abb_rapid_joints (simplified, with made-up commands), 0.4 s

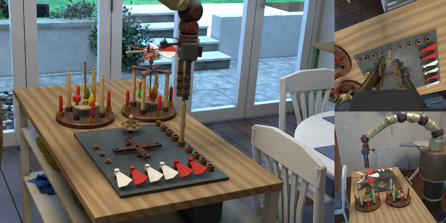R joints 13 52 18 52 0 57 13, 788 -171 1009, 0 1 -100, -44 -90 0, 28. Torso joints 381. Base. Camera -308 -1543 1561, 56 75 -33, 81 -58 5
MoveAbsJ [12.9,52.5,18.3,52.4,0.4,56.7,12.8], v10, fine, tool0;
g_MoveTo 28.2;
Set_torso [381.3];
Set_base [0.0,0.0,0.0];

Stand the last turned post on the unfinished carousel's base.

MoveAbsJ [12.7,56.1,19.1,51.0,-0.1,53.6,13.3], v150, fine, tool0;
Set_base [-0.1,0.0,0.0];
